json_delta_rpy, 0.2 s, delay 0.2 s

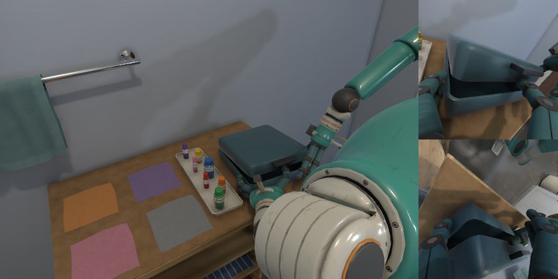R 362 -158 52, 11 51 -86, -64 69 33, 126, tips 0 -74 146, 12 74 146, -12 74 147. L 402 -44 58, 74 -67 -10, -60 -72 35, 121, tips 0 59 146, 12 -76 142, -12 -82 140. Camera -40 427 593, 71 -45 -54, -56 -83 -5

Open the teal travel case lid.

{"right": {"position": {"x": 0.0, "y": 0.1, "z": 0.0}, "grip": 0.92, "thumb": {"thumb_x": 0.0, "thumb_y": -1.8, "thumb_z": 0.1}}, "left": {"position": {"x": 0.6, "y": 0.3, "z": 0.4}, "rotation": {"roll": -0.6, "pitch": 0.4, "yaw": 0.1}, "grip": 0.84}}
